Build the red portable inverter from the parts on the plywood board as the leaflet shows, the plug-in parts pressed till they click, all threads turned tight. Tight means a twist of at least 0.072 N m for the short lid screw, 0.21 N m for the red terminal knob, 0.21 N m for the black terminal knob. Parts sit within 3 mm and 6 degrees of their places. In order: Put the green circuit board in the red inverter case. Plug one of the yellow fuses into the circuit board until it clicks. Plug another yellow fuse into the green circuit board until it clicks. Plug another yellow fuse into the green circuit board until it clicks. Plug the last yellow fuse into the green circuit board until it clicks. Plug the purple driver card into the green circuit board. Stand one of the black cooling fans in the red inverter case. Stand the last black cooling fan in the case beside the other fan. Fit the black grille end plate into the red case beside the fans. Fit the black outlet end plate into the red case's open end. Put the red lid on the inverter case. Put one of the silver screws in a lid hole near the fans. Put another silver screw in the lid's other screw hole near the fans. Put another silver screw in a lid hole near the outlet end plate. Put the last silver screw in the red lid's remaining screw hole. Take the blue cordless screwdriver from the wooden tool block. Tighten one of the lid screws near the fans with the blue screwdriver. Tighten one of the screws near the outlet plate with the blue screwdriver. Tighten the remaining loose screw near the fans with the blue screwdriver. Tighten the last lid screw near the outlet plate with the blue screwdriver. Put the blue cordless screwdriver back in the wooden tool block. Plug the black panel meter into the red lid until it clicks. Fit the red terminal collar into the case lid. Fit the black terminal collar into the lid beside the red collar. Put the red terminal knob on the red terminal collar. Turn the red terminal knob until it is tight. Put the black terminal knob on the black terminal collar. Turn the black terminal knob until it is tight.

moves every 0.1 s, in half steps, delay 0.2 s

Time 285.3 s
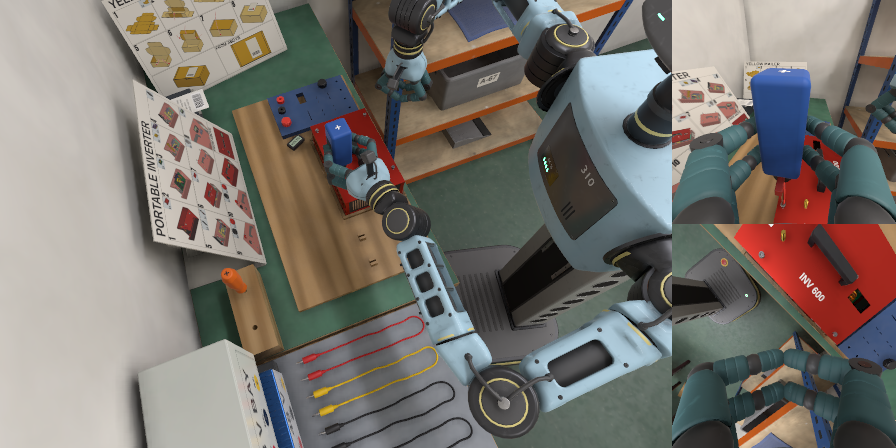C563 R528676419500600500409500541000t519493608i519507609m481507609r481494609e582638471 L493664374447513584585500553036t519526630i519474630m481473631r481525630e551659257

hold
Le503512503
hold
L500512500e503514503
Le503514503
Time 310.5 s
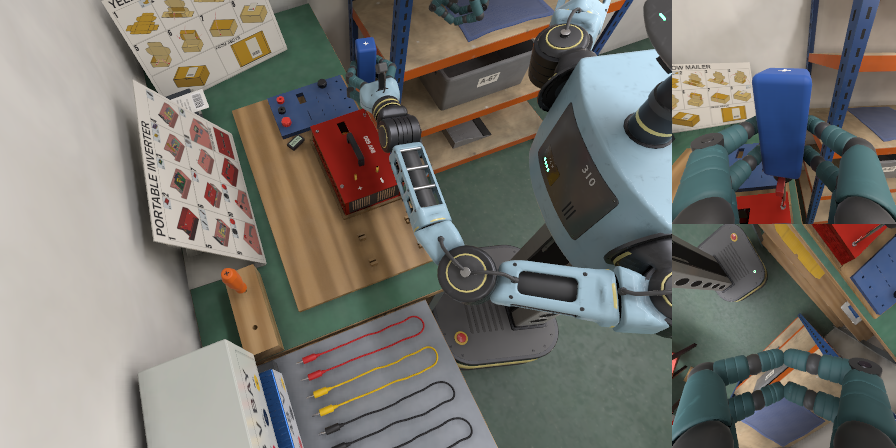C563 R558654452500600500409500541000t519493608i519507609m481507609r481493609e628627465 L507664428473515595596501527036t519527631i519474630m481474630r481526630e546660304

hold
hold
hold
hold
L501512498
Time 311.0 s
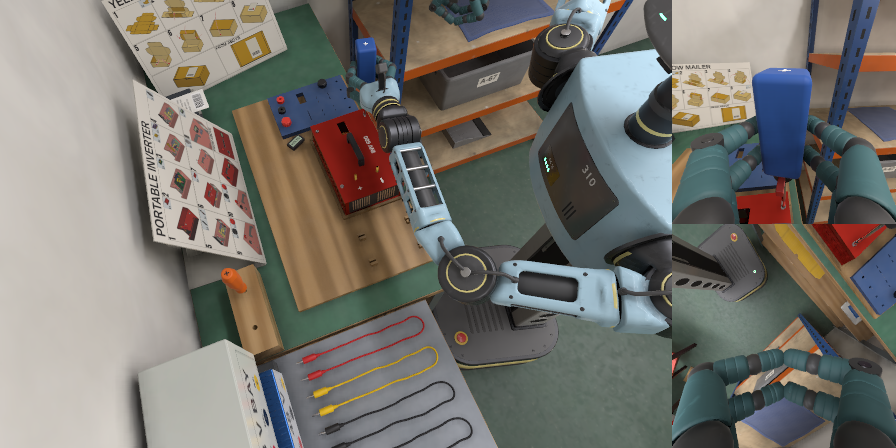C563 R558654452500600500409500541000t519493608i519507609m481507609r481493609e628627465 L507664428473515595596501527036t519527631i519474630m481474630r481526630e546660304

hold
hold
hold
L500512500
hold
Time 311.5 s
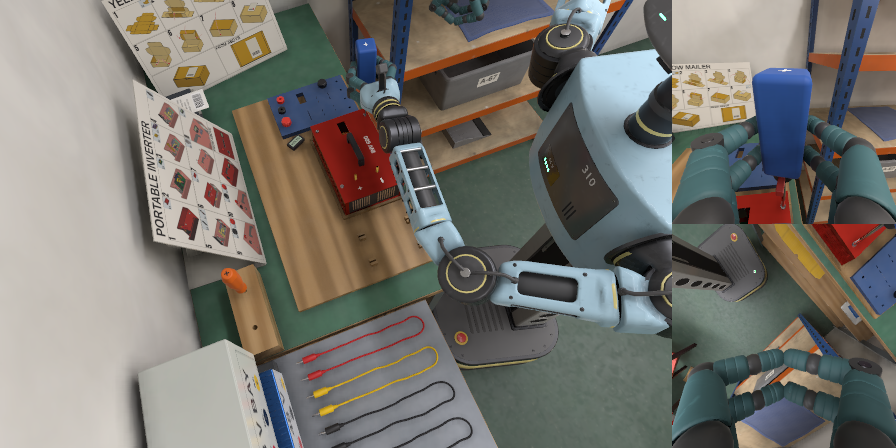C563 R558654452500600500409500541000t519493608i519507609m481507609r481493609e628627465 L507664428473515595596501527036t519527631i519474630m481474630r481526630e546660304

hold
hold
hold
L501512498
hold
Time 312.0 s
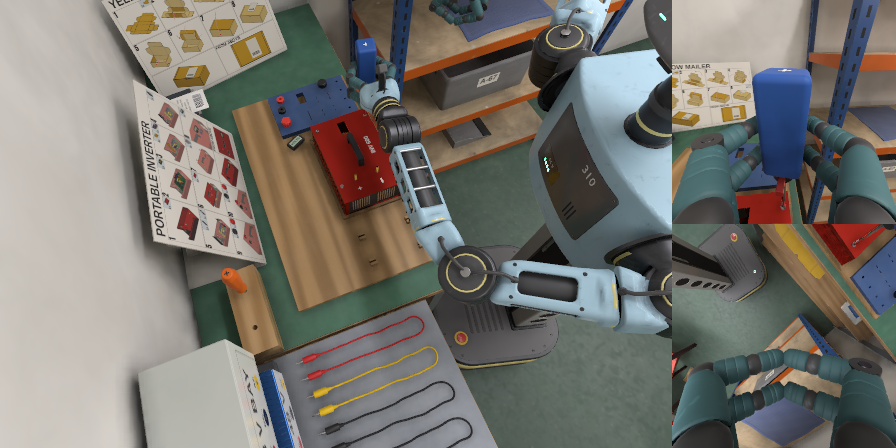C563 R558654452500600500409500541000t519493608i519507609m481507609r481493609e628627465 L507665429473515595596501527036t519527631i519474630m481474630r481526630e546660304

hold
hold
hold
hold
Li501533486m501533486r501462480
